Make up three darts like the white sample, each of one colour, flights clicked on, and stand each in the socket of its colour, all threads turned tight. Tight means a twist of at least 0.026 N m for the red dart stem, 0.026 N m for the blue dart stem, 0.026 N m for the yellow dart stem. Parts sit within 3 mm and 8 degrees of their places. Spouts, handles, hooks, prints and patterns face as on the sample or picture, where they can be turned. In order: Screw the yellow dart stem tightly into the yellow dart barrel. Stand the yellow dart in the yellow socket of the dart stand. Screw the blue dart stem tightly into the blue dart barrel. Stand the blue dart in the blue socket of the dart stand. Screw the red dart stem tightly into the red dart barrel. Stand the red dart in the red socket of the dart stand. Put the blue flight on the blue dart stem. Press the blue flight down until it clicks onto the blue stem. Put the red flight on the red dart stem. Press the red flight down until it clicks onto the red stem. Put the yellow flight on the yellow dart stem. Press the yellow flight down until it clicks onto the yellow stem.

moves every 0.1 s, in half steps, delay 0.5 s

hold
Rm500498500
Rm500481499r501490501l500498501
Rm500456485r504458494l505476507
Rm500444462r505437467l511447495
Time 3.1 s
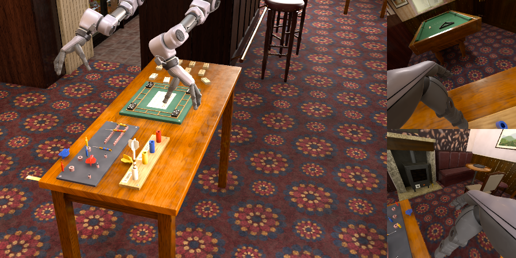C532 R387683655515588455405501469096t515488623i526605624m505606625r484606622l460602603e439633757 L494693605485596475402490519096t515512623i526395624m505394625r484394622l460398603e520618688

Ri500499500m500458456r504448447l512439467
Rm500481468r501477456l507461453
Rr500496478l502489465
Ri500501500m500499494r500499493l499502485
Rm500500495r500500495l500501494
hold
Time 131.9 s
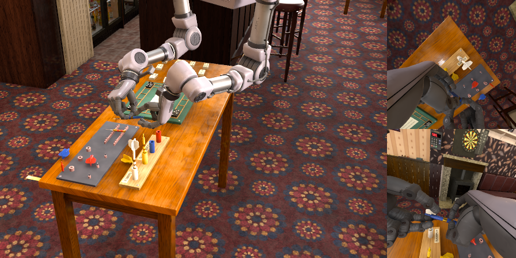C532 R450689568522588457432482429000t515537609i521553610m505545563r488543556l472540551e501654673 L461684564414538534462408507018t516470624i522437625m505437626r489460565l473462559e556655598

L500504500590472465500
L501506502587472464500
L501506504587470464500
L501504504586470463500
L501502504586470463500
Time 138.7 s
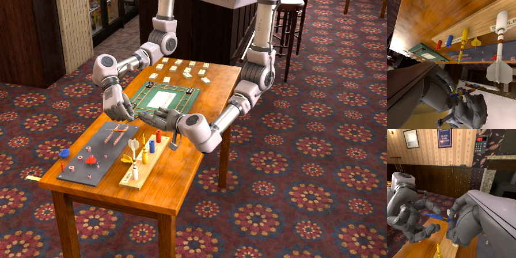C532 R454689565558579480486486402000t515538609i521554610m505545563r488543556l472540551e475654661 L463685567408474530493436423017t515469624i522437625m505438625r489460566l473462559e560655587

R504500495499482496500 L497500502500488522500t500499500
L498500501498494511500
R501500502502498499500
R500500500 L502500499500500500500
hold
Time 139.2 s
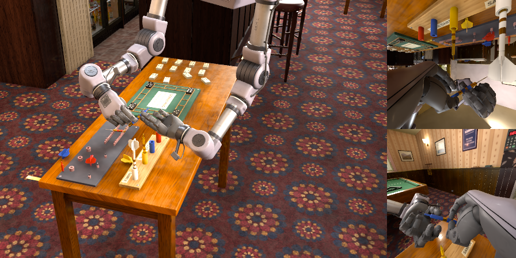C532 R457688563568573500517484403000t515538609i521554610m505545563r488543556l472540551e464650648 L463685568421440511528448419017t515469624i522437625m505438625r489460566l473462559e555655591

hold
hold
L500498500503500498500
L500496500507502493500
L502494499509502492500
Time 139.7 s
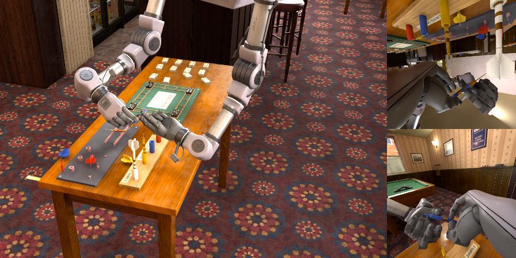C532 R458688562570571506525484405000t515538609i521554610m505545563r488543556l472540551e461648645 L463684568427432507538451421017t515469624i522437625m505438625r489460566l473462559e552655591

L502494499507500493500
L501498497504500495500
hold
L500500500
hold
Lt500499500i500502500m500501500
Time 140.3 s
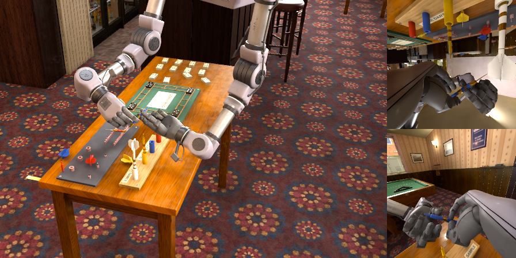C532 R457688562570571506525484405000t515538609i521554610m505545563r488543556l472540551e461648645 L463684568425434505535453419016t515469624i522437625m505438625r489460566l473462559e554655592

Lt500496500i500505500m500504500
hold
Lt500496500i500505500m500504500
Lt500496500i500505500m500504500
Lt500501500i500505500m500504500
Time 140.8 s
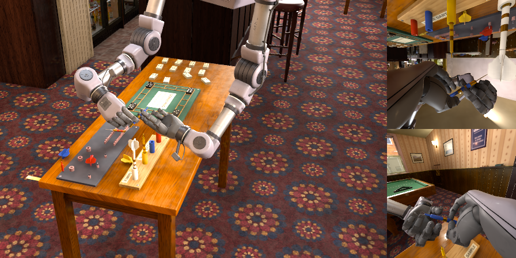C532 R457688562570571506525484405000t515538609i521554610m505545563r488543556l472540551e461648645 L463683568423436504534454418016t515469624i522437625m505438625r489460566l473462559e554655593

Li499506500m500505500
Li500501500m500505500
Lt500498500i500502499m500501500
Lt500492498i500503498m500501499r500500499l500500499
Lt501487497i499506498m500502498r500500497l500500497
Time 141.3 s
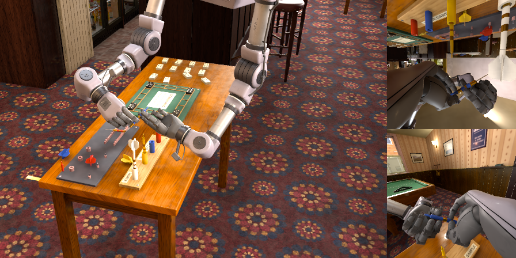C532 R457688562570571506525484405000t515538609i521554610m505545563r488543556l472540551e461648645 L463683568423436504534454418007t515465624i521444626m505443625r489460566l473462559e554655593

Lt501486495i499508497m500505497
Lr500500497
Li499509497m500506497r500500497l500500498
Ll500500498
Lt502487496r500500497l500500498
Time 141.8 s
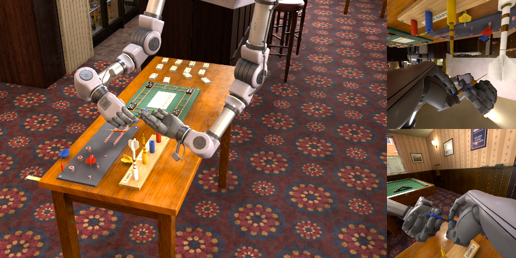C532 R457688562570571506525484405000t515538609i521554610m505545563r488543556l472540551e461648645 L463684568423436504534454418006t515467625i521446626m505446626r489460566l473462559e554655593

Lr500499497l500500498
L500500500499502498500t502485495i499509496m500506497l500499498
L501498497493508493500t502483494i499510496m500507497r500499498l500499498
L503498493484514487500r500499498l500499498
L503496491474520479500
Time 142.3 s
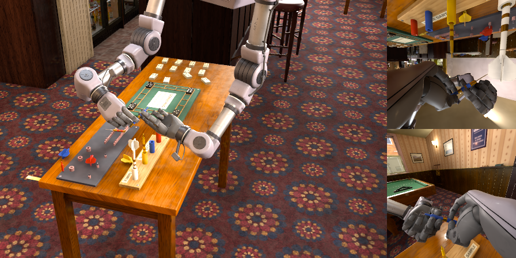C532 R457688562570571506525484405000t515538609i521554610m505545563r488543556l472540551e461648645 L463683568423436504534454418003t515464624i521447626m505447625r489460561l473462555e554655593

L502494492469526475500i499511496r500499499l500499499
L502494492468528473500
L502492492467530472500
L500492493466530470500
L500492493467528472500
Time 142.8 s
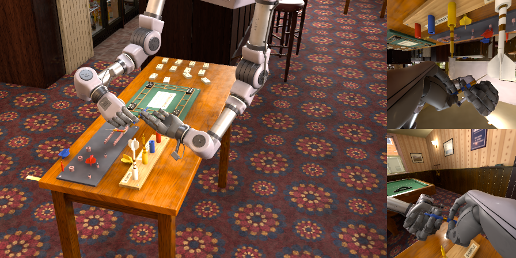C532 R457688562570571506525484405000t515538609i521554610m505545563r488543556l472540551e461648645 L463683568420441512527448419003t515464624i521447626m505447625r488459557l473461552e556655591

L500492493467528472500
R500500500 L498492494467528472500t502485495i499513495m500509495r500499499l500499499
L498492494472524475500
L498494497479518483500
L499498498488512489500
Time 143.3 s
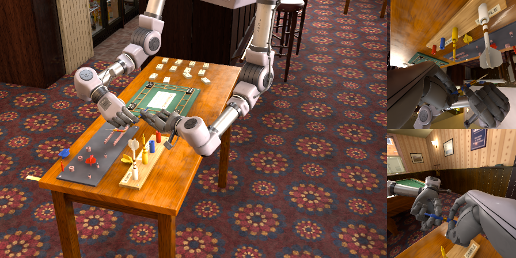C532 R458688562570571506525484405000t515538609i521554610m505545563r488543556l472540551e461648645 L464683567416471547491423437002t515463624i521446626m505446626r488458556l472461551e558655582

L500500500498504497500
L501502502512490511500
L502506503522482519500t501486496
L504506502517486515500
L503502501506494506500
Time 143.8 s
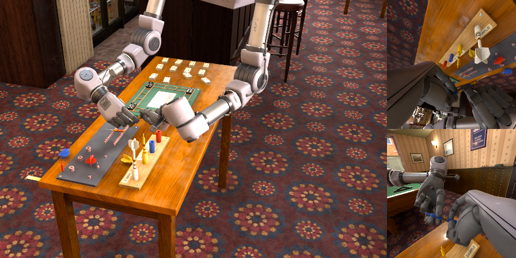C532 R458688562570571506525483405000t515539608i521554610m505545563r488543556l472540551e461648645 L464682566426504567462415464002t515462623i521446626m505446626r488457555l472460550e552653576

L499500498
hold
Rt504516491i499485489
Rt501506498i499494497
Rt500499500i500500501
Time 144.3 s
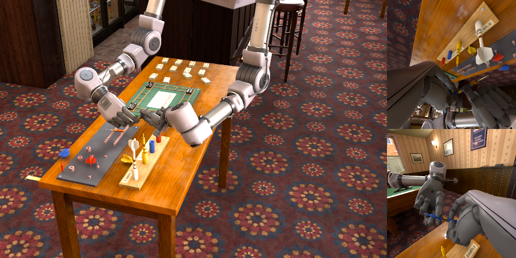C532 R458688563570571506525484405000t515539608i521554610m505545563r488543556l472540551e461648645 L464683567422493562471416454002t515463624i521446626m505446626r488457555l472460550e554654578

Ri500501500
Rt500499499
Ri500501499
Rt500498499i500503499
Rt501493501i501509500m500499503r500499503l500499502
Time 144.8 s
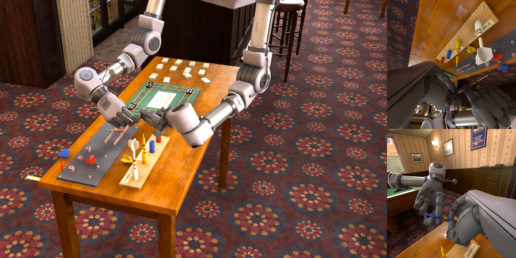C532 R457688562570571506525484405000t515538609i521554610m505545563r488543556l472540551e461648645 L464683566422493562471416453002t515463624i521446626m505446626r488457555l472460550e554654578

Rt501492500i501510500m500499507r500499505l501498505
Ri501506500m500499508r500499505l501497506
Rt500498500m500500506r500499506l500499505 Lt503483494i499511495m500507496
Rm500500505r500499505l500500504
Rr500499504
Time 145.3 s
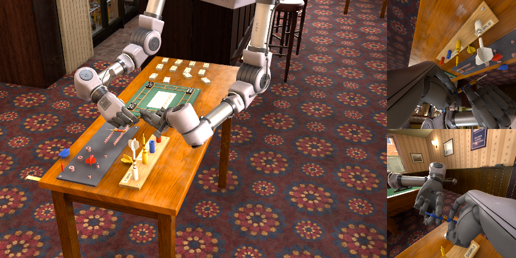C532 R457688562570571506525484405000t515535608i522557609m505545563r488543556l472540551e461648645 L464683566422493562471416453003t515464624i521446626m505447625r488457555l472460550e554654578

L503502501
L508508502
Rr500500501 L516516502
L523520502
L530520502505496497500
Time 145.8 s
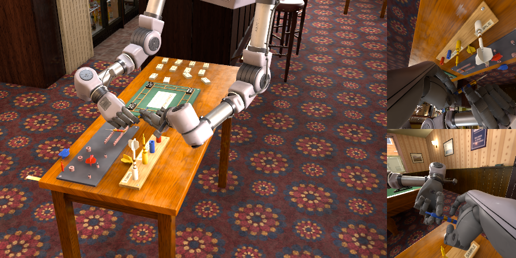C532 R457688562570571506525484405010t515529609i522564609m505543572r489541564l473538558e461648645 L464683566422493562471416454002t515465625i521447626m505447624r488457555l472460550e554654578

L535518499512492490500
L539508498522488483500
L538496499530482476500
L532490505535480472500
L524492511538480470500
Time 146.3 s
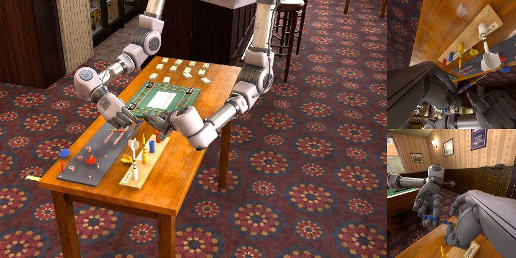C532 R457688562570571506525484405010t515529609i522564609m505543574r489540566l473538559e461648645 L468686567422492562471416453002t515465625i521447626m505448624r488457555l472460550e557654578

L511500524541480468500
L500508536541480468500
L488518551541482468500
L478526558540484469500
L472534564538484470500
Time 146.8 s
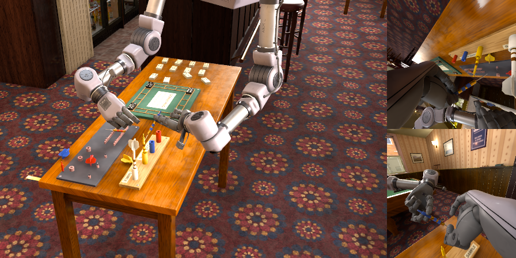C532 R458688562570571506525484405010t515529609i522564609m505543574r489540566l473538559e461648645 L477687567412496548465438430002t515465625i521447626m505448624r488457555l472460550e565654580

L471534565536486474500
L475528553527492480500t502483494m500506497
L481518534517496486500
L492508513507498493500
hold
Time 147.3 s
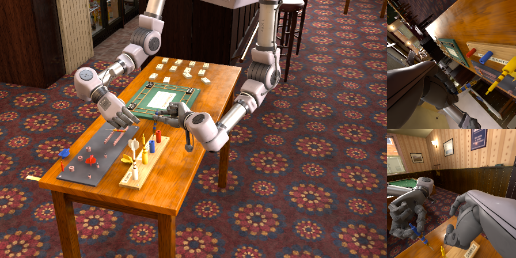C532 R457688562570571506525484405010t515529609i522564609m505543574r489540566l473538559e461648645 L474691578406508532467480408002t515465625i521447626m505448624r488457555l472460550e565655589

L501500502
L500500500
hold
L500502500498500501500
L501506502497500502500
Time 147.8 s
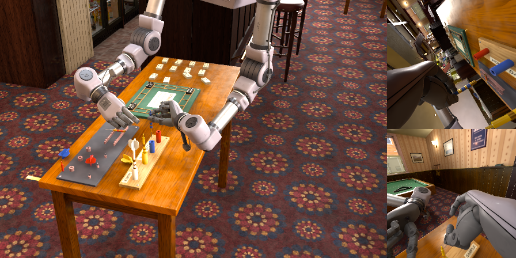C532 R457688562570571506525484405010t515529609i522564609m505543574r489540566l473538559e461648645 L469697588406516529471501404002t515465625i521447626m505447624r488457555l472460550e560656597

L501508504494500502500
L499508503492500503500
L500508500
L502514499
L500522500
L500530500
L500534500
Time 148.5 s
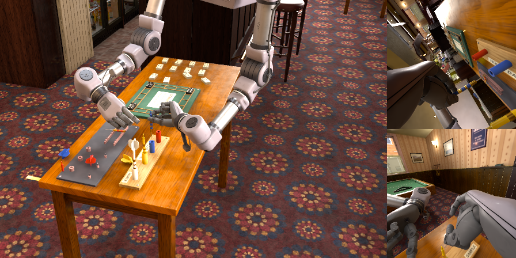C532 R458688562570571506525484405010t515529609i522564609m505543574r489540566l473538559e461648645 L469698588405516528471498404002t515465625i521447626m505447624r488457555l472460550e560656597

L500532500t502482493m500505498
L500526500
L500522500
L500516500
L500514500
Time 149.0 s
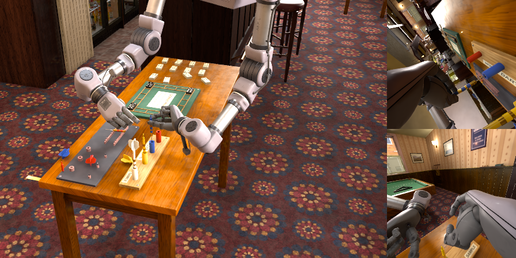C532 R458688562570571506525484405010t515529609i522564609m505543574r489540566l473538559e461648645 L469702588405515528471496404002t515465625i521447626m505447624r488457555l472460550e559656596

L500510500
L500506500
L500504500
hold
hold
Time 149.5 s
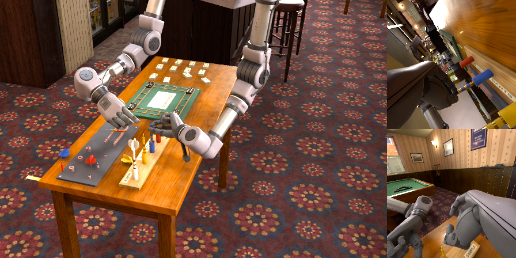C532 R458688562570571506525484405010t515529609i522564609m505543574r489540566l473538559e461648645 L469710588405515528471496404002t515464624i521447626m505447625r488457555l472460550e556655593

Lt502487496i499508497m500505498
Lt501496499i500503499m500502499
Lt500501500i500499500m500499500
hold
Li500499500m500499500
Lt500500499i500499500m500499500
Lt500502500i500497500m500497500
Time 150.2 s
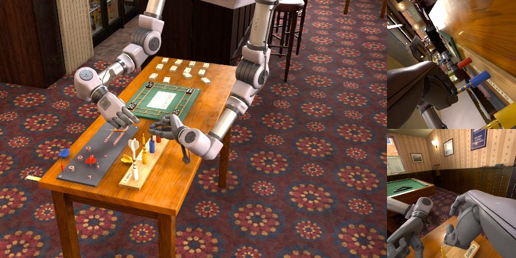C532 R457688562570571506525484405010t515529609i522564609m505543574r489540566l473538559e461648645 L469712588405515528471496404002t515464624i521447626m505447625r488457555l472460550e556655592

Lt500504500i500496500m500496500
Lr500500501
Lt500501500i500496500m500496500r500502505l500501504
Lt501498500r500501505l500501505
Lr500501505l500501505
Lr500501505l500501504
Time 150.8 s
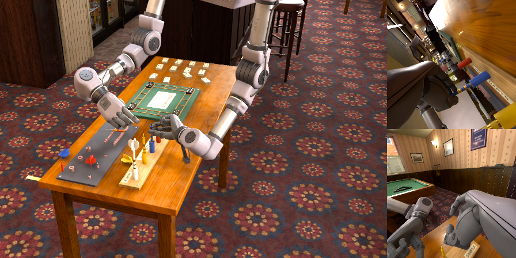C532 R457688562570571506525484405010t515529609i522564609m505543574r489540566l473538559e461648645 L469712588405515528471496404008t514467624i521444626m505445625r488457555l472460550e556655592

Lt500499500r500501505l500501504
Lr500501504l500501503
L502500499l500501502
R500496500 L506496498
R500490500 L512492497
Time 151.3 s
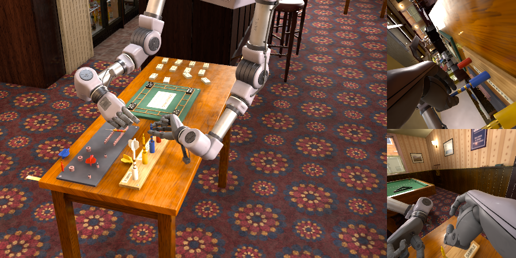C532 R457688562570571506525484405010t515529609i522564609m505543574r489540566l473538559e461648645 L469712588405515528471496404014t515468624i522439626m505439625r488458561l473461555e556655592

R500484500 L518484495
R500480500 L523470492
R502482499 L522448493
R502486499 L517432496
L509418499
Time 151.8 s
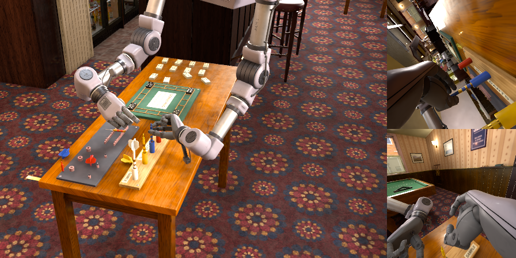C532 R457688562570571506525484405010t515529609i522564609m505543574r489540566l473538559e461648645 L470711588405515528471496404013t515467624i522439626m505439625r489460566l473462559e556655592

L504406499
L502406499
L499402498501500502500
L499406498
L498418501
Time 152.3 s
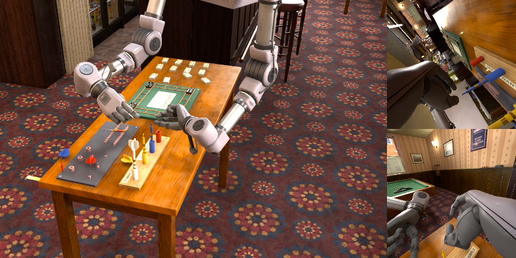C532 R458683562570571506525484405010t515529609i522564609m505543574r489540566l473538559e461648645 L475698587405516528471496404013t515467624i522439626m505439625r489460566l473462559e564656596

L500438500
L500458500
L499480498
hold
hold
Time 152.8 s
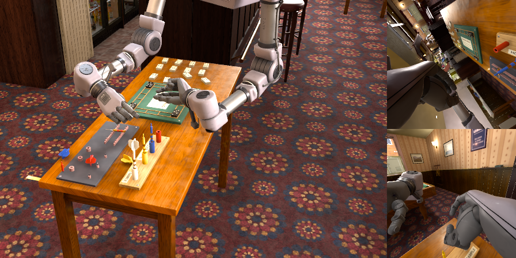C532 R458683562570571506525484405010t515529609i522564609m505543574r489540566l473538559e461648645 L475675586405516528471496404013t515467624i522439626m505439625r489460566l473462559e570655601

hold
B502498496
B508494484
B517488467
B526482451
B531477440
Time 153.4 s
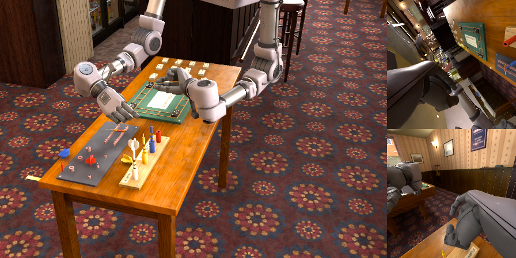C532 R458683562570571506525484405010t515529609i522564609m505543574r489540566l473538559e461648645 L475666586405516528471496404013t515467624i522439626m505439625r489460566l473462559e570655601

B534475434
B534475433
B533476436
B528480446
B520485460
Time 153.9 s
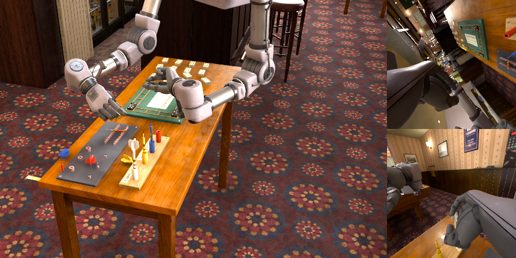C532 R443684568570571500516484403010t515529609i522564609m505543574r489540566l473538559e454648650 L463666590408515536463496407013t515467624i522439626m505439625r489460566l473462559e558655597

B511492476
hold
hold
hold
hold
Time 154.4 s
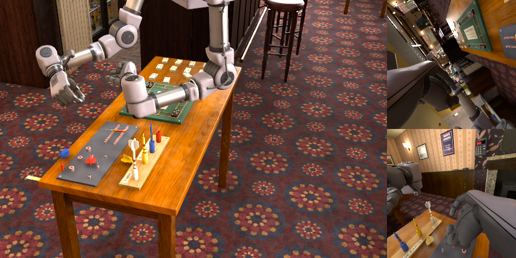C532 R409683586568571485495484401010t515529609i522564609m505543574r489540566l473538559e437648665 L433665603418515555444496418013t515467624i522439626m505439625r489460566l473462559e525655589

hold
hold
R509508506502502503500i500499500 L497506495501496494500t500501500i500499500m500499500
R518520517504504509500t500502499 L491512487504490488500t500504500i500496500m500496500
R536536529508506516500t501508497i500493497m500500498r500500498l500500499 L485522477505482478500
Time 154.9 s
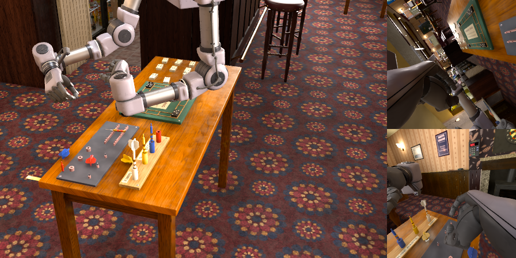C532 R402684592568571481489484402010t515529609i522564609m505543574r489540566l473538559e434648668 L427666608422516560439496421013t515467624i522439626m505439625r489460566l473462559e520655588

R547550539513508523500t500502499i500498500m500500501r500499500l500500501 L479530468506474470500
R554558546513508527500t501505498i500495498m500500499r500500499l500500499 L475534462509468466500
R558562548514508529500t499497502i500502502m500500501r500500501l500500501 L473538458509466463500
R559562550514510529500 L471538459508468461500
R561564549514510529500m500500501 L470538458508466461500
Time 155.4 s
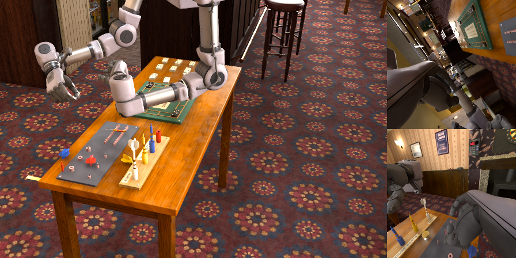C532 R403685594565574481488485402009t515529609i522564609m505543574r489540566l473538559e438650669 L425667607420518558441500419016t515468624i522438626m505438625r489460566l473462559e520655588

R561564549514510529500t500499500 L470538458508466461500
R560564547514510529500 L469540456510466460500
R556564545514508529500 L467538457508466461500
R548562540512508526500 L467538457508466461500
R533560528508506519500 L467540457508466461500
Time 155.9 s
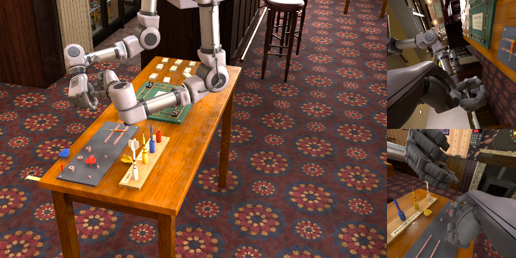C532 R416701606543589486483493402005t515532608i522561609m505543574r489540566l473538559e462655680 L418677596417541538469521407021t515471624i522435626m505435625r489460566l473462559e520655583

R520552516504504509500 L466538455508466461500
R509538506502502503500 L464536457508466461500
R501524502501500502500 L464538457508466461500
R499512498 L466540455508466461500
L466538455508468461500
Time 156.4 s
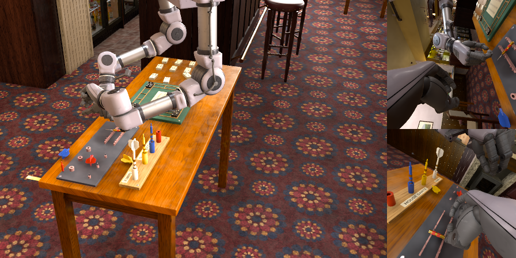C532 R429717617520598495476500403006t515531608i522562610m505543574r489540566l473538560e488652689 L411688585427565520504533406021t515471624i522435626m505435625r489460566l473462559e516655578

L466540455508468461500
L464540457509468463500
L465542458507468464500
L470542462505472468500
L480546473503480476500
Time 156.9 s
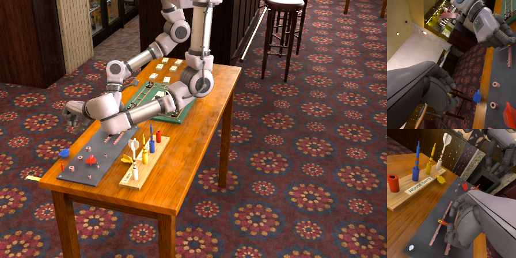C532 R433728621513599498474501404006t515531608i522562610m505543574r489540566l473538560e490652689 L402700571454589506549530418021t515471624i522435626m505435625r489460566l473462559e506655572

L487546484503488486500
L496536493501494494500
L499524498
L502514499
L500504500500500500500
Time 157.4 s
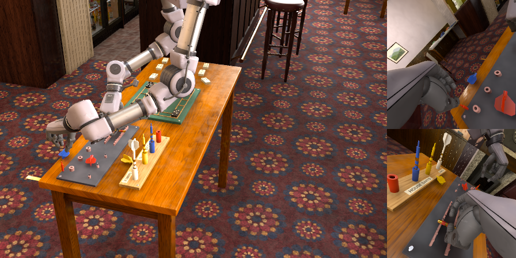C532 R433728621513599498474501404006t515531608i522562610m505543574r489540566l473538560e490652689 L394712560486599505577514438021t515471624i522435626m505435625r489460566l473462559e490651565

hold
hold
hold
hold
L502500499
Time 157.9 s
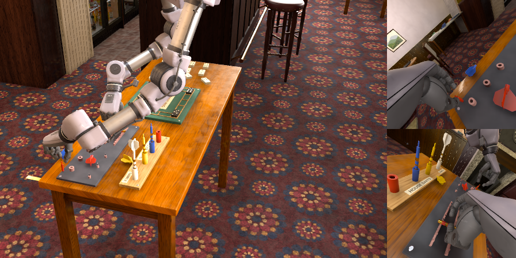C532 R433728621513599498474501404006t515531608i522562610m505543574r489540566l473538560e490652689 L392721558492600505582510443021t515471624i522435626m505435625r489460566l473462559e484649563

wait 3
R500506500 L500506500
R500516500 L502514499
R500524500 L500520500
R500528500 L499526498
R500522500 L500528500
R500514500 L500526500
R500506500 L500518500
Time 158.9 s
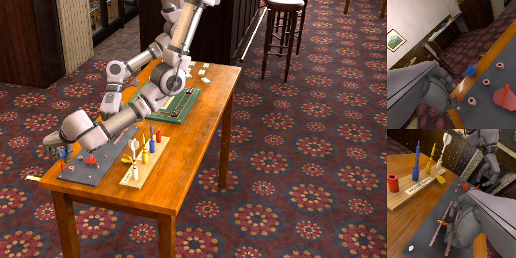C532 R433729621513599498474501404006t515531608i522562610m505543574r489540566l473538560e490652689 L393721557492600506582510443021t515471624i522435626m505435625r489460566l473462559e484649563

L498510501
hold
L500502500
hold
hold
